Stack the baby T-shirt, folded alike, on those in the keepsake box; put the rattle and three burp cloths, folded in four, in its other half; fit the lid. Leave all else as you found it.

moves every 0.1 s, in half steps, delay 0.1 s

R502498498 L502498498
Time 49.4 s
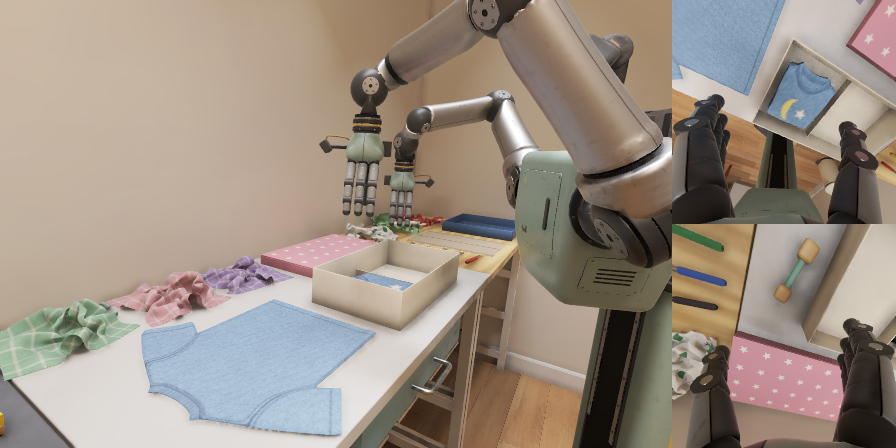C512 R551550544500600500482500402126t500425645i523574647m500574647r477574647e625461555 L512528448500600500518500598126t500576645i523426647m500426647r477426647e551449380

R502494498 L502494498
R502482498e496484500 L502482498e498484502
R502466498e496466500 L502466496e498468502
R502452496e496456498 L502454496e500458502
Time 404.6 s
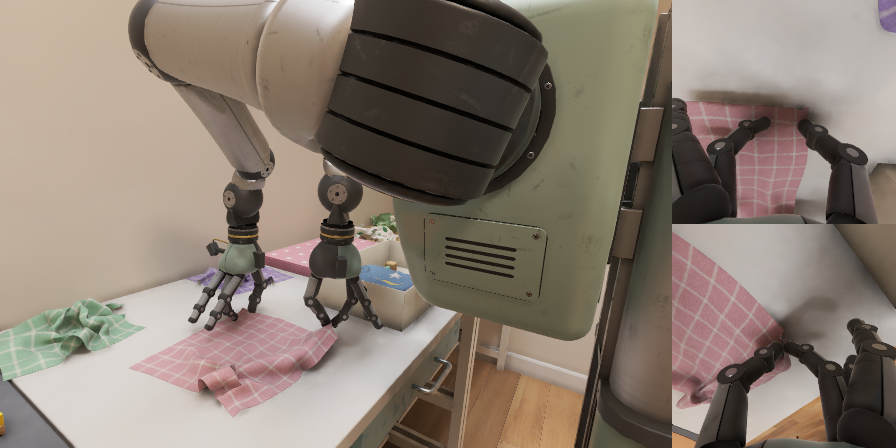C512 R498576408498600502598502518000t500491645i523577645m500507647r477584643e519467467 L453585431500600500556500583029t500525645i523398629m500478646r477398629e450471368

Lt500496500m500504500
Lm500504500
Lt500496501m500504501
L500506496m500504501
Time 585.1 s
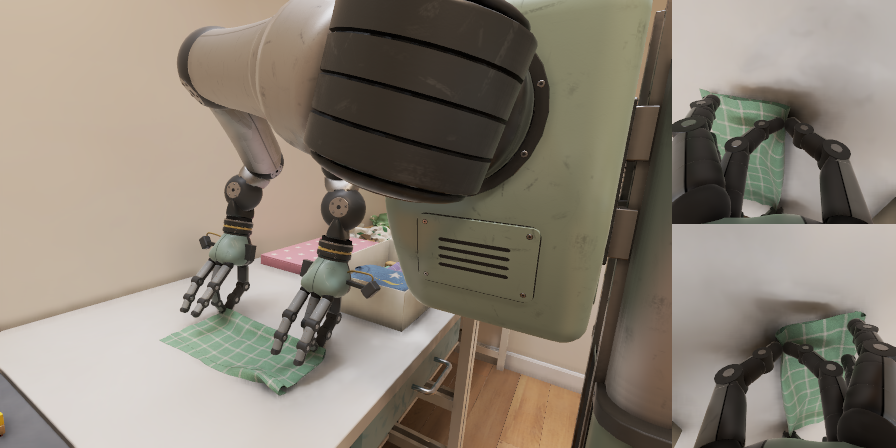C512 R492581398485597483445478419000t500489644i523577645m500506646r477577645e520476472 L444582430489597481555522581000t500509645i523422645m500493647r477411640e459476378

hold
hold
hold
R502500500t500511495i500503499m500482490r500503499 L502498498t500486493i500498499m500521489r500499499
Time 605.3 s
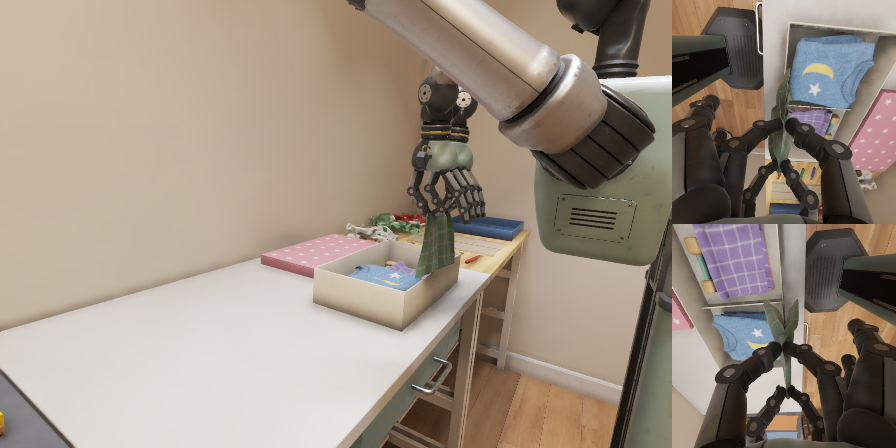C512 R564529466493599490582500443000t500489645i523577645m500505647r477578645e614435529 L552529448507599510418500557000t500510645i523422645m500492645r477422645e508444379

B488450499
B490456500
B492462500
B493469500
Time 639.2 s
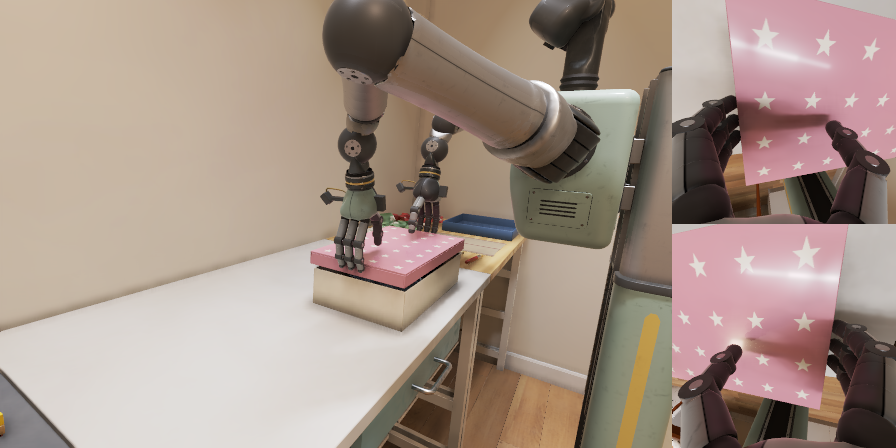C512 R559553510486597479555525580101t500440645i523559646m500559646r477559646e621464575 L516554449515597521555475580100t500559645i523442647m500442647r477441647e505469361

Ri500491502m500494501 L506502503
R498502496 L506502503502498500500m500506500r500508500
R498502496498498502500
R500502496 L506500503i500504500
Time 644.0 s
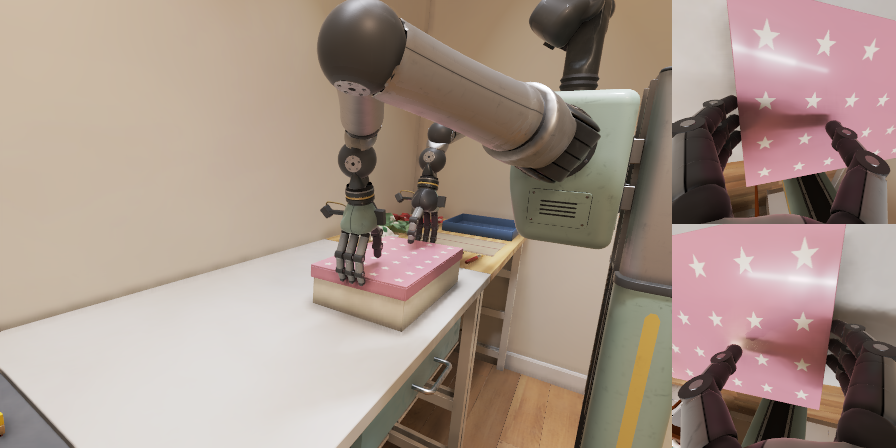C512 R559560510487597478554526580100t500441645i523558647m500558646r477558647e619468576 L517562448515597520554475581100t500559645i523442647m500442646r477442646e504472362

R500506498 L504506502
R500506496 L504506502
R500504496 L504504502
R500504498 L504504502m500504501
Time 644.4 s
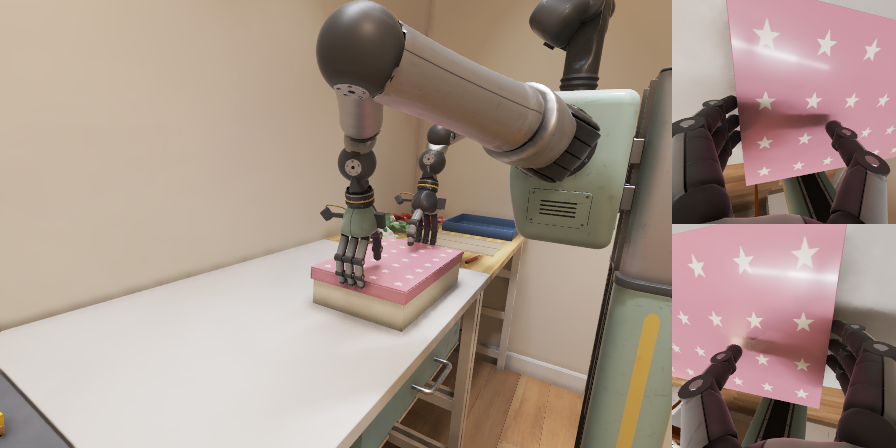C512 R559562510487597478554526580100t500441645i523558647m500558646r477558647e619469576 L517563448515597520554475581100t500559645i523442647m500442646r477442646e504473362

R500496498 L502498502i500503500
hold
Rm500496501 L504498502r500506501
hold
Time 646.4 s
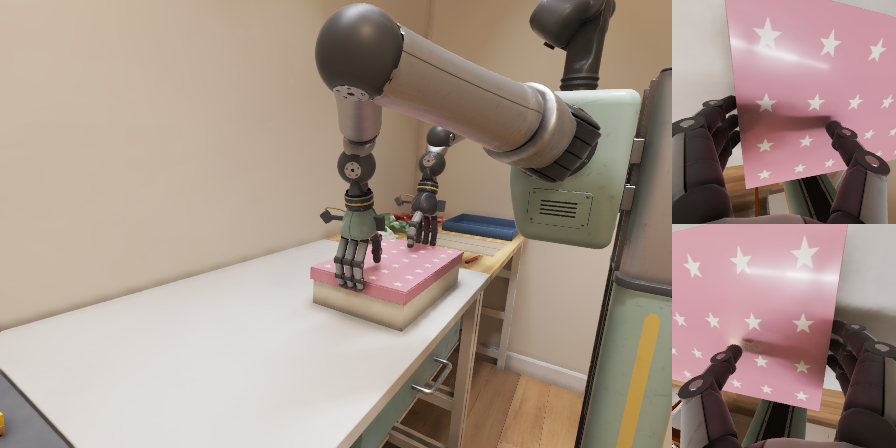C512 R559563511487597479554525580100t500440645i523558646m500558646r477558647e618470576 L517565448515597520554475581100t500559645i523442647m500442647r477442646e503473363

Rm500496501
Ri500493502r500497500 Lm500505500
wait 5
Lm500505501
Rm500496501r500498500
hold
hold
R500500498i500492500r500498501 L504500502
L504500500
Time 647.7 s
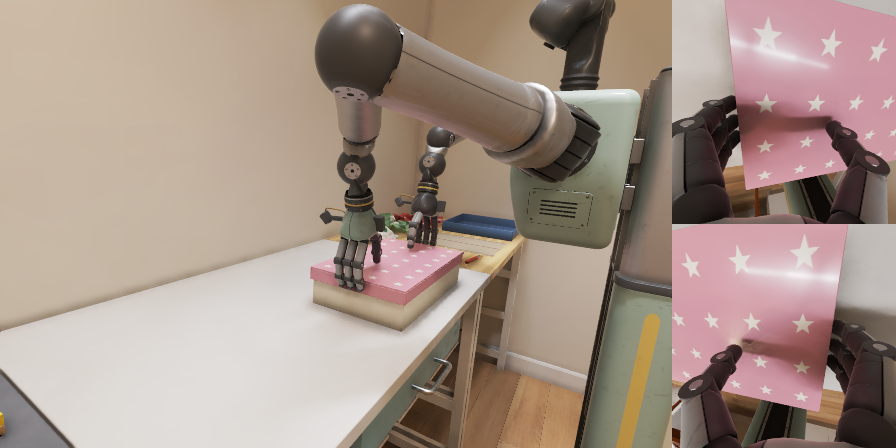C512 R560564511487597479554525580100t500440645i523558647m500558647r477558646e618470576 L517565448515597520554475581100t500559645i523442647m500442646r477442646e503473363

R502500500 L502500498
R504500502i500493501 L500500498i500503500m500504501
R504500502i500494501r500499500 L500500498
Ri500495501r500501499
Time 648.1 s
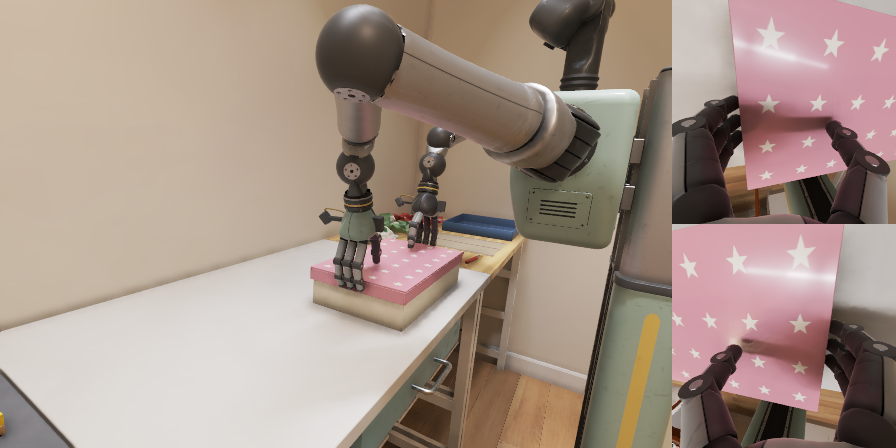C512 R560564511486597478554526580098t500440645i523556647m500556647r477556647e619471576 L516565447515597520554475581098t500559645i523444647m500444647r477444647e503474362

Rm500499500 Lm500501501r500503501
Ri500497501 L502498500i500499500
Ri500498501m500501500r500501500 Lr500502501
Li500499500m500501500
Ri500499500m500501500 L502500500i500498500m500500499r500501500
R502500500m500502499 Lm500499500
Ri500499500 Lm500499500r500501500
R502502500 L502500500m500499500r500501500
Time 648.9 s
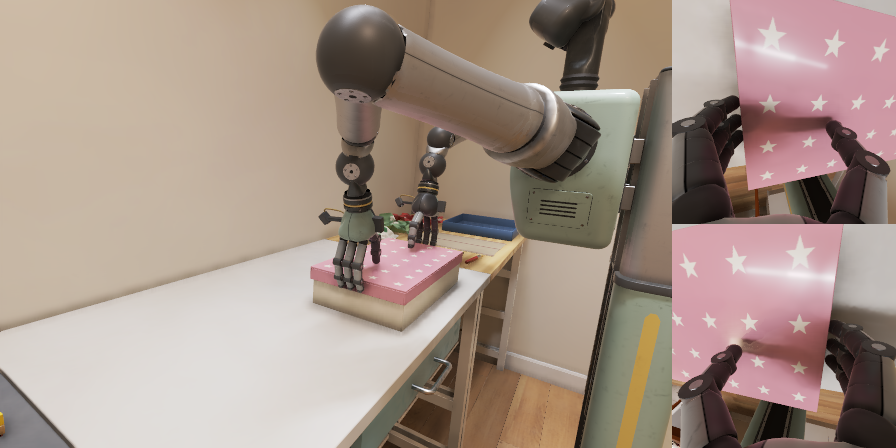C512 R560564511486597478554526580099t500440645i523556647m500557647r477558646e620471576 L516565447515597521554474580098t500559645i523443647m500444647r477444647e504474362

Ri500500499 L502502500r500500499
R502502498i500501500 L502504498
R502504498
R502504500 L502502500m500499499r500499500
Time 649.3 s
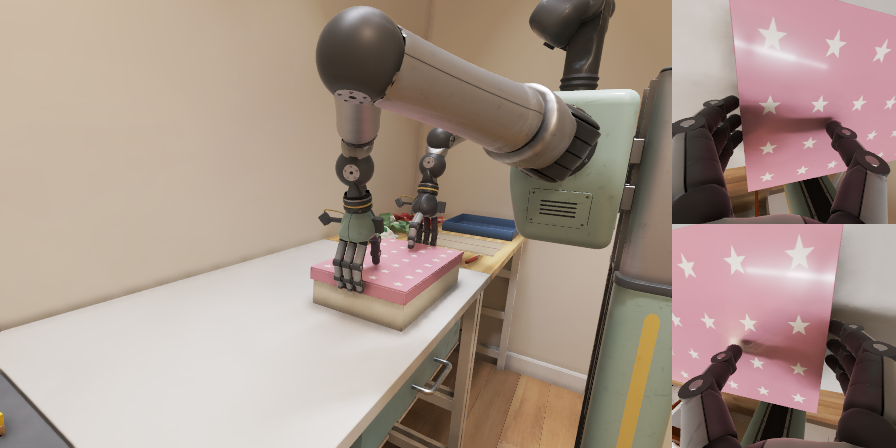C512 R560564511486597478554526580100t500441645i523556647m500558646r477558646e620471577 L516566447515597521553474581099t500559645i523442647m500443647r477444647e504474362

R502502500i500501500 L502504500r500498500
R502504500 L502504500
R502504500 L502502500
R502502500 L502502500
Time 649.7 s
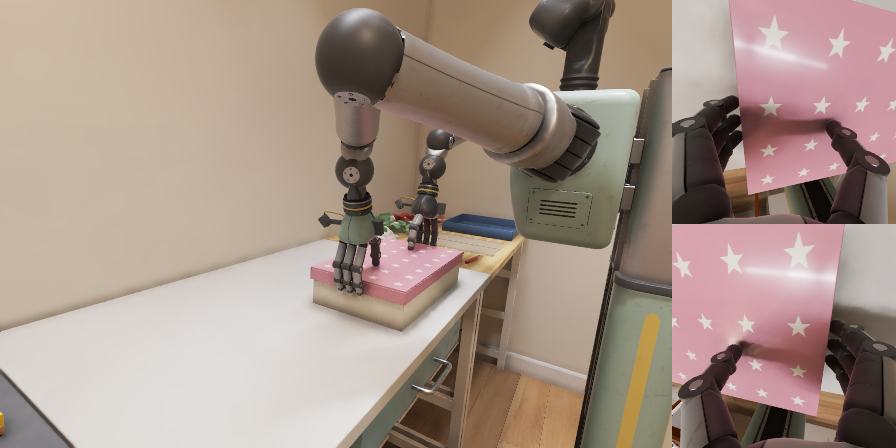C512 R560566511486597478554526580100t500441645i523557647m500558646r477558646e619472577 L516567447515597521553474581100t500559645i523442647m500442646r477443646e503475362

R502502500 L502504500
R502504500
R502504500 L502504498t500500501
R502506500t500500501 L502506500
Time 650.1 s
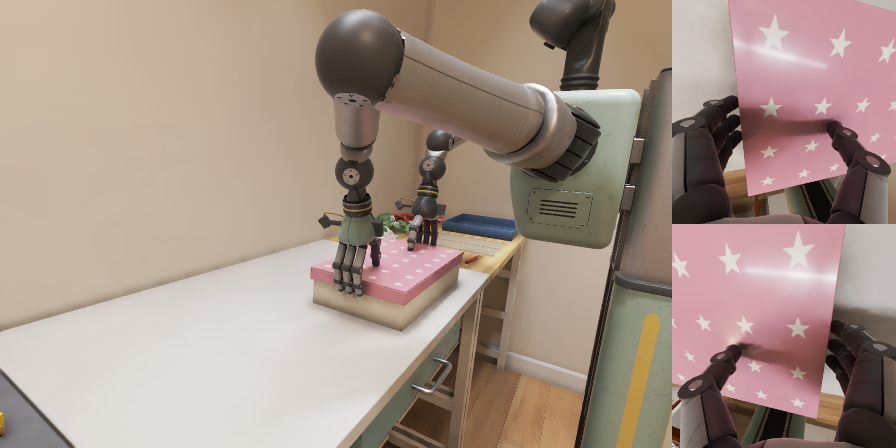C512 R560566511486596478554526580100t500440645i523558647m500558646r477558646e619473577 L516567447515597521553474580100t500560644i523442647m500442646r477442646e503475362

R502506498 L502506500
R502506498 L502508500
R502508500
R502510500 L502510500
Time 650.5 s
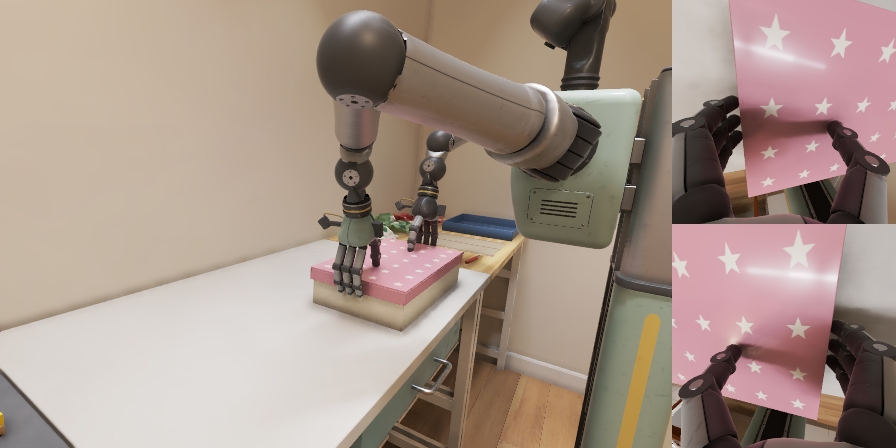C512 R560567511485596477554527580101t500440645i523558647m500558646r477558646e620473577 L516567447516596522553473580101t500561645i523442647m500442646r477442646e504476361

R502512500 L502510500
R502512498t500501500 L502512500t500498501
R502514498 L502514500
R502514498t500502501
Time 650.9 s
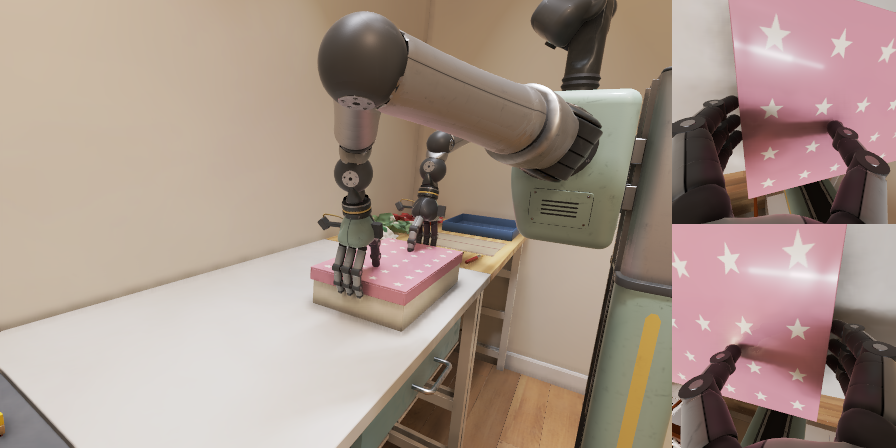C512 R560567511485596476553528580101t500439645i523558647m500558646r477558646e621474578 L516568447516596523553472580101t500561645i523442647m500442646r477442646e504476360

R502516498 L502516498
R502516498 Lt500497501
R500500500500500500500t500503501 L500500500500500500500
R500498500502500496500t500504502
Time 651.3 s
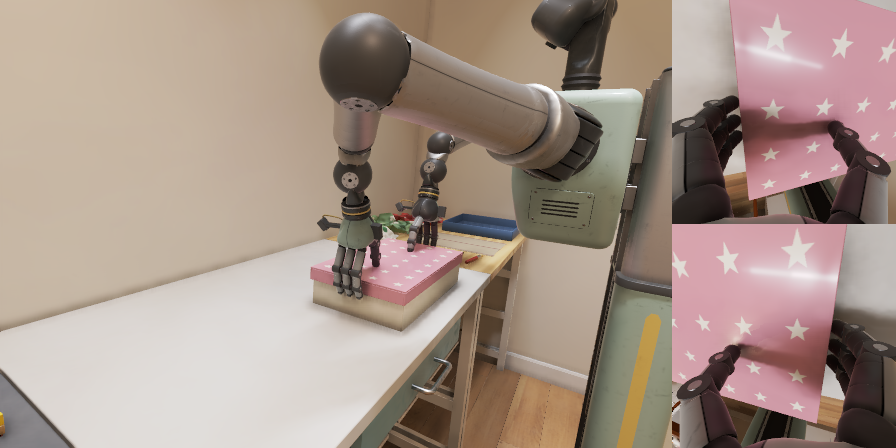C512 R560567512484596475553530579102t500438644i523558647m500558646r477558646e622475578 L516568447516596524553471580102t500562644i523442647m500442646r477442646e504477359

Lt500496501
Rt500504501 Lt500496501
R504504500504500498500
R504504500 Lt500496501
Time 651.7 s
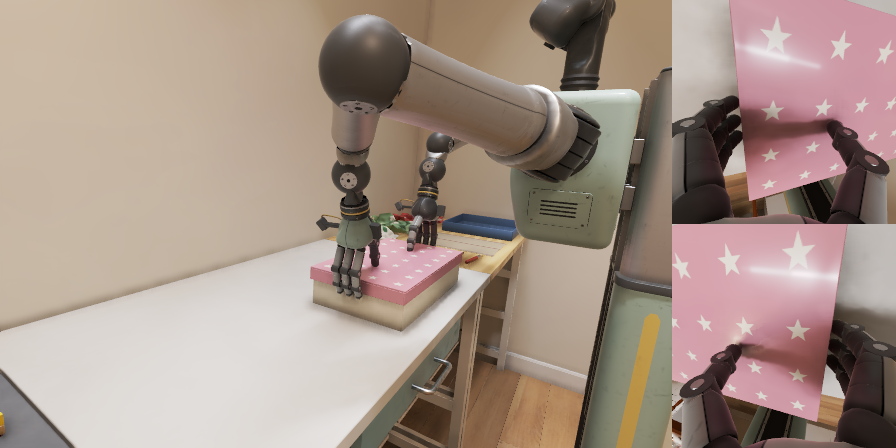C512 R560567512485596475553529579101t500440645i523558647m500558646r477558646e622474578 L516568447517595525553470579101t500561645i523442647m500442646r477442646e504477359

R504504500504500496500 Lt500496501
R504508500t500504501 L502506500
R504512500504500496500 L502510500t500496501
R504514500 L502512498
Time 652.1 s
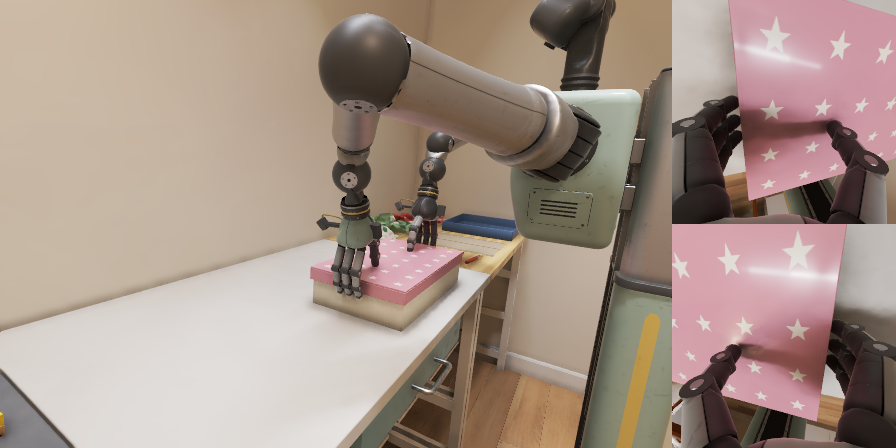C512 R560567512485596476553528580101t500439645i523558647m500558646r477558646e621474578 L516568448517595525553470579101t500560645i523442647m500442646r477442646e504477359

Rt500505501 L502512498
R504514500 L502514498
Rt500506501 Lt500495501
R504516500 L502514498
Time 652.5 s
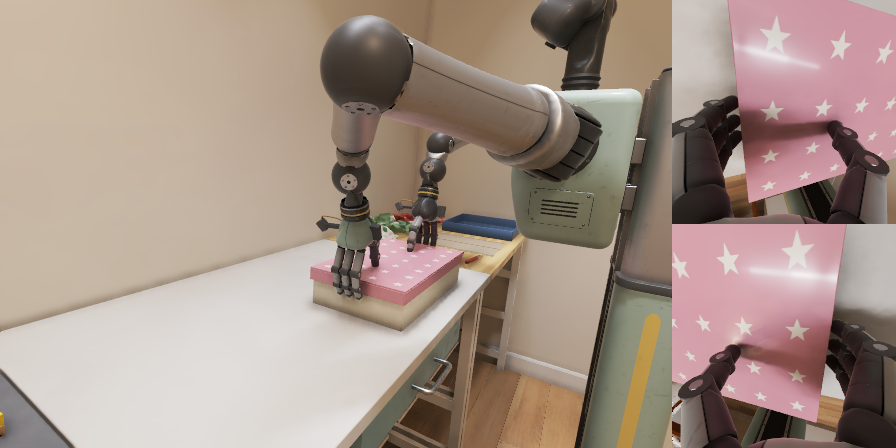C512 R560567512484596475553529579102t500439645i523558647m500558646r477558646e621475578 L516568447517595526553469579101t500561645i523442647m500442646r477442646e505478358

Rt500507501
L502514500t500494501
Rt500508502
R502516498 L502514498t500493502
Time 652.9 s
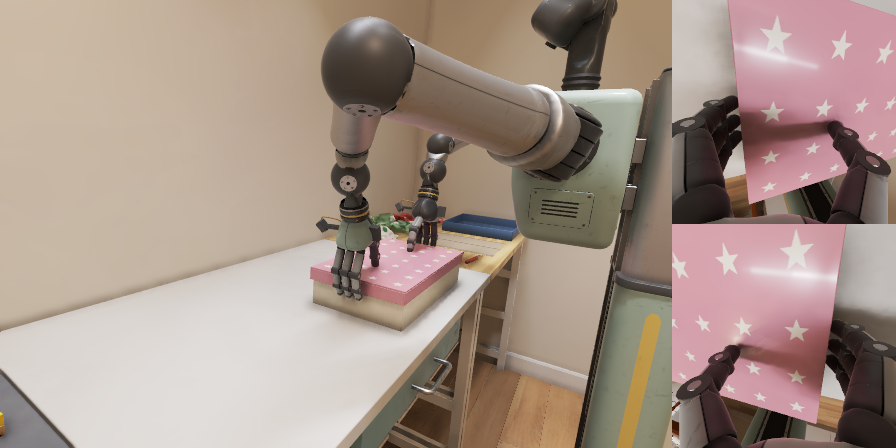C512 R560568512484595475553530579102t500438644i523558647m500558646r477558646e622475578 L516569448518595527553468578102t500561644i523442647m500442646r477442646e505478358

Rt500509502 L502514498
hold
hold
R504506500t500506503i500503500m500503500r500503500 L502506498t500495502i500497499m500497500r500497500
R504496500509500493500t500502503i500507500m500507500r500507500 L502494498489500505500t500500503i500493500m500494500r500493500
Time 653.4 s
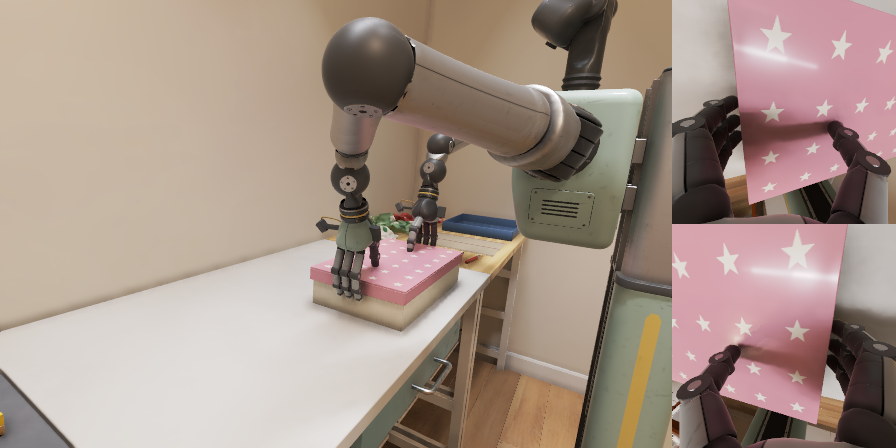C512 R560568512484595475553530579102t500439644i523558647m500558646r477558646e622475578 L516569448518595527553467578102t500561644i523442647m500442646r477442646e505479357

R504480500511500493500t500499503i500509500m500509500r500509500 L502478498487500507500t500504502i500490500m500491500r500490500
R506464503511500495500t500492502i500510500m500511500r500510500 L502462496487500507500t500506502i500489500m500489500r500490500
R508448505509500495500t500489500i500510500m500510500r500510500 L501448492489500507500t500512500i500491500m500493501r500493501
R511442509506500497500t500489498i500506500r500506500 L497442490491500505500t500511498m500494500r500494500
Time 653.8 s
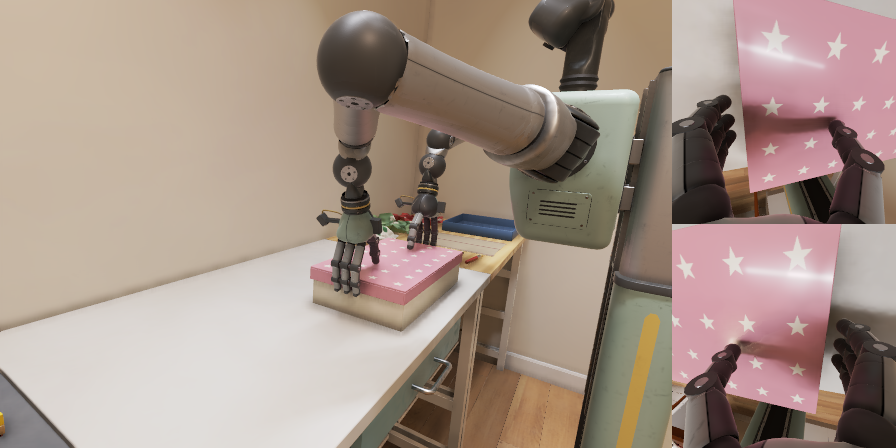C512 R560563512486597479554525580114t500436647i523568647m500568646r477568647e620471577 L515564447516596522554473580115t500565647i523432647m500432646r477432646e504475360

R515440515t500492498 L492440483
R516442524 L486440477
R519448530e544474502 L483448470e521486472
R525454535 L479452466
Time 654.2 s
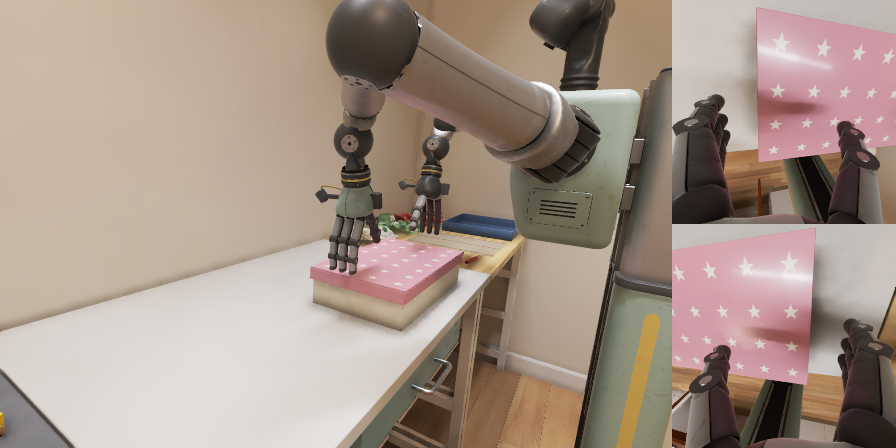C512 R563550516488597481554523581126t500425645i523574647m500575646r477574646e626464576 L513551443513597518554477581126t500574645i523426647m500426646r477426646e507471357

R527462537 L477462464t500501500
R528468541 L474468459e519502472
R528474543 L472474455e523496468
R532476545 L470476453
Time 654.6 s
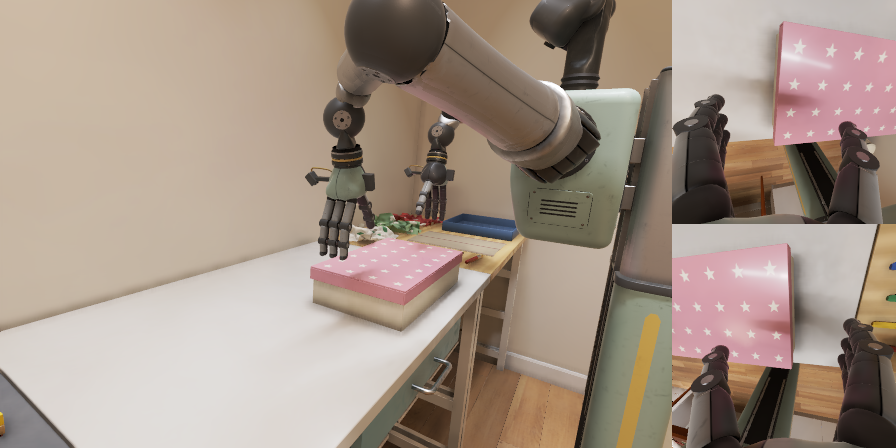C512 R568541524488597481554523581126t500424645i523574647m500574646r477574646e639462578 L508543435513597518554477581126t500576645i523426647m500426646r477426646e512470350

R530482543 L472482455
R526488539e540498498 L476488459
R521494530502500498500e529490495 L481492468
R516496520e518494498 L486496477500500502500
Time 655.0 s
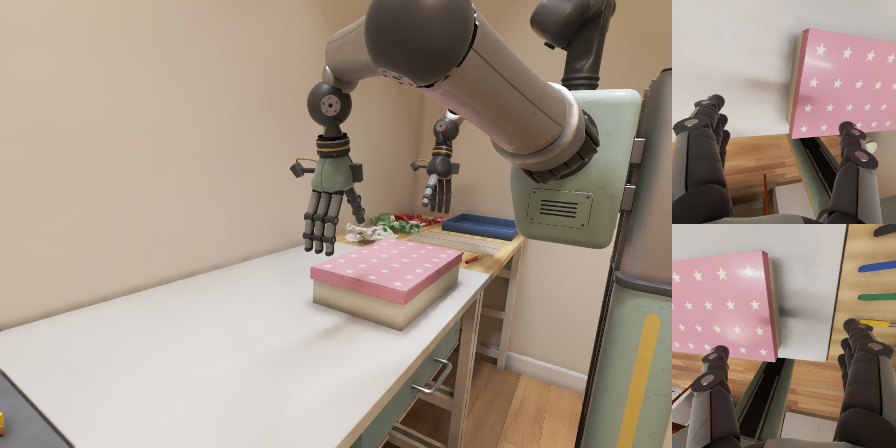C512 R574537533488597481554523581126t500424645i523574647m500574646r477574646e650463578 L501539425514597518554477581126t500576645i523426647m500426646r477426646e516471344

R509498511e508496499
L500498498
hold
hold
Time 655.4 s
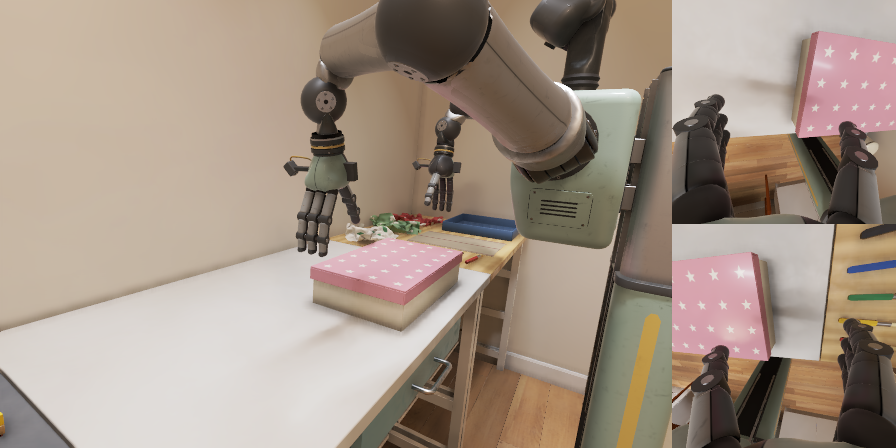C512 R576537536488598482554522581126t500424645i523574647m500574646r477574646e653462578 L499538422513597518554478581126t500576645i523426647m500426646r477426646e518471342

hold
hold
hold
R502500500
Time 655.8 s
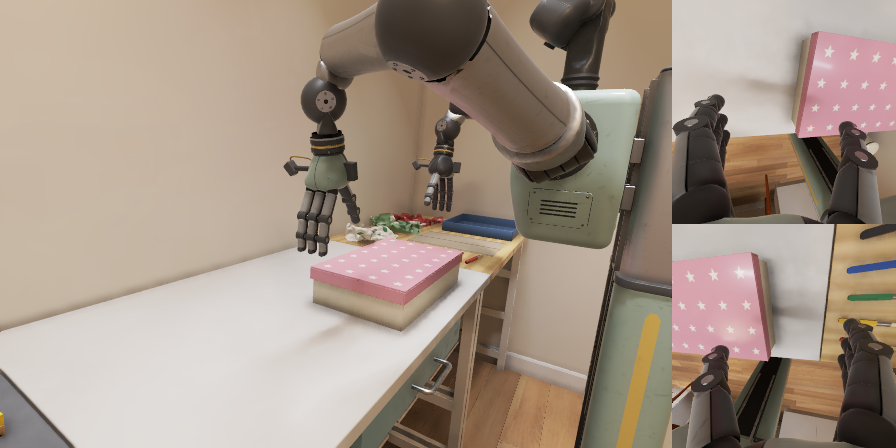C512 R576537536488598482554522581126t500424645i523574647m500574646r477574646e653462578 L499538422513598518554478581126t500576645i523426647m500426646r477426646e518471342

hold
hold
hold
hold
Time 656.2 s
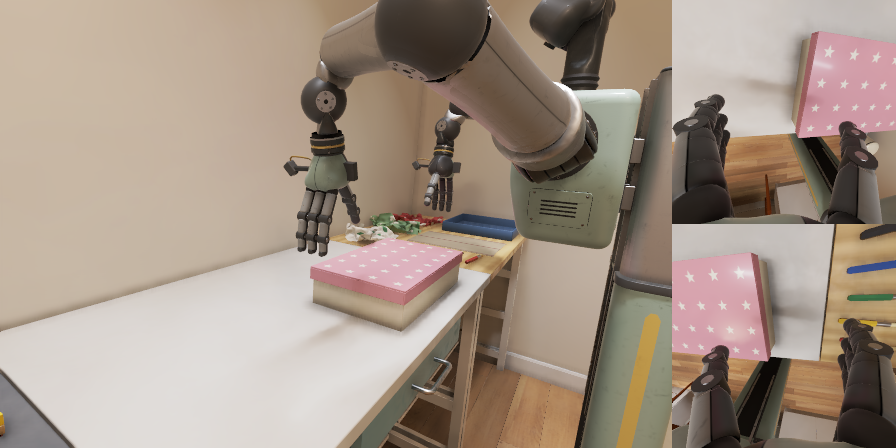C512 R576537536488598482554522581126t500424645i523574647m500574646r477574646e653462578 L499538423513598518554478581126t500576645i523426647m500426646r477426646e518471342

done
